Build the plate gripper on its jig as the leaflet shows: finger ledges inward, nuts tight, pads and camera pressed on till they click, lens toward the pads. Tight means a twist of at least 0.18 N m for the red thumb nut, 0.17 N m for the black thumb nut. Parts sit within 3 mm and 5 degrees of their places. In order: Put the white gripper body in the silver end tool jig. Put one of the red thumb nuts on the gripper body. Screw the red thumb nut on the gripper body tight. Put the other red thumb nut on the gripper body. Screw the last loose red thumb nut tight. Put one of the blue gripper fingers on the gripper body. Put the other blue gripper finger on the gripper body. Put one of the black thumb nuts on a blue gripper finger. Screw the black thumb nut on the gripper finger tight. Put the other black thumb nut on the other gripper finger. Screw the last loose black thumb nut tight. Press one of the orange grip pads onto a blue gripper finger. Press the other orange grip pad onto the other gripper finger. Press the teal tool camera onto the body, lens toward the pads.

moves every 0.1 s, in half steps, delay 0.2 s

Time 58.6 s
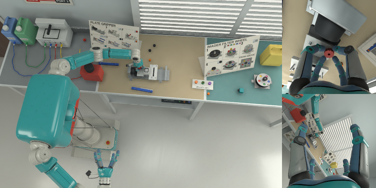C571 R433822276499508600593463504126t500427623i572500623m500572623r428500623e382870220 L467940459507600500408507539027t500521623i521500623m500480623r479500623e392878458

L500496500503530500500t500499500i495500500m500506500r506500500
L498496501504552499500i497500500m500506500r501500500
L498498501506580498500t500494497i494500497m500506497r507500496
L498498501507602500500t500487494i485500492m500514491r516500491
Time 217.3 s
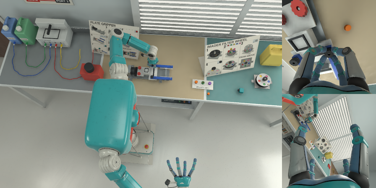C571 R533822266499508600593463504126t500427623i572500623m500572623r428500623e482870211 L495936463500600500483500599021t500517624i517500624m500482623r482500624e432849478

L499498498501612502500t500488493i483500490m500517490r520500489
L499496498500612500500t500487493i481500490m500518490r521500488e528462507
L499496498500614500500t500488494i484500492m500515492r518500491
L499496498500614500500
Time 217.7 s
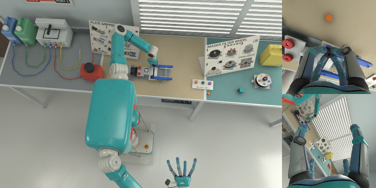C571 R533822266499508600593463504126t500427623i572500623m500572623r428500623e482870211 L495936463500600500562500579018t500516623i516500622m500484622r484500623e438841480

L499496498500612500500t500489494i485500492m500514492r517500491
L499496498500600500500t500488494i483500491m499515492r518500490
L499496498500588500500t500489494i484500492m499514492r517500491
L499496498500574500500
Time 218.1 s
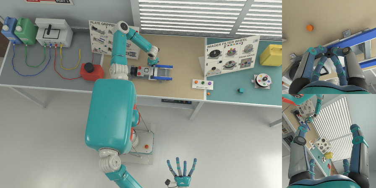C571 R533822266499508600593463504126t500427623i572500623m500572623r428500623e482870211 L495936463500600499600500510018t500516623i516500623m500484622r484500623e442836481

L499496498500562500500t500487493i482500490m499517491r519500489
L499496498500558500500t500489494i484500491m499515492r517500491
L499496498502556499500t500488494i482500490m499517491r519500490
L500496500502556499500t500489495i484501492m499515493r517501492
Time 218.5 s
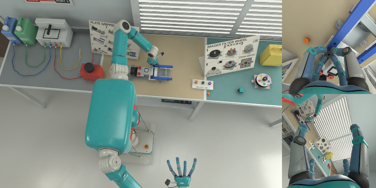C571 R533822266499508600593463504126t500427623i572500623m500572623r428500623e482870211 L495936463500600499592500460018t500515622i516500623m500484622r484500623e445833481

L500496500501556502500t500488494i482501490m499517491r519501490
L500496500501556502500t500486492i480501488m499520489r522501487
L500496500500556500500t500485491i478501486m499522487r524501485
L500496500500556500500m499522487
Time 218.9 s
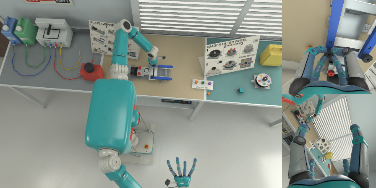C571 R533822266499508600593463504126t500427623i572500623m500572623r428500623e482870211 L495936463499600500568501426018t500515623i516500623m500484622r484500623e447832481

L500496500500554500500i478501487m499522487
L500496500500542500500m499522487
L500496500500528500500
L500498500500498500500
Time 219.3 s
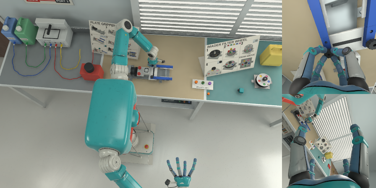C571 R533822266499508600593463504126t500427623i572500623m500572623r428500623e482870211 L495936463499600500536500407018t500515622i516500622m500484622r484500623e448831481

hold
hold
hold
hold
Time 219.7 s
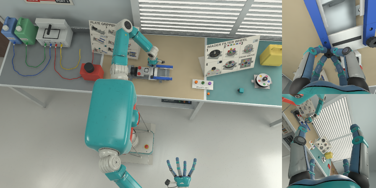C571 R533822266499508600593463504126t500427623i572500623m500572623r428500623e482870211 L495936463499600500538500407018t500515622i516500622m500484622r484500623e448831481

L500498500500530500500
L500498500500554500500
L500498500500542500500
Lm499522487r524501486
Lm499522487
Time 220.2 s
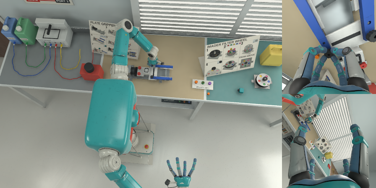C571 R533822266499508600593463504126t500427623i572500623m500572623r428500623e482870211 L495936463499600500515500401018t500515622i516500622m500484622r484500623e448830481

Lm499522487
Lm499522487
Lm498522487
Lt500489494i483500491m499517491r518500490
Lt500496498i494500497m500506497r507500497
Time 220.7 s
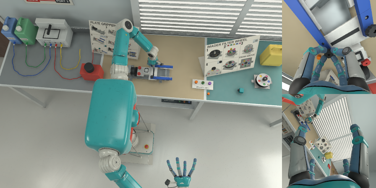C571 R533822266499508600593463504126t500427623i572500623m500572623r428500623e482870211 L495936463499600500513500401018t500515622i516500622m500483622r484500623e449830481

Lt500501500i501500500m500499500r499500500
Lt500502500i502500500m500498500r498500500
Lt500503500i503500500m500497500r497500500
L497498500t500503500i503500500m500497500r497500500
hold
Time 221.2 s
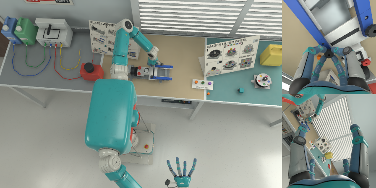C571 R533822266499508600593463504126t500427623i572500623m500572623r428500623e482870211 L495936463499600500512500401024t500518623i518500623m500480623r481500623e449830481

Lt500502500i502500500m500499500r498500500
Lt500502500i502500500m500499500r498500500
hold
Lt500502500i502500500
L500496500
L500492500
L502476499t500500501
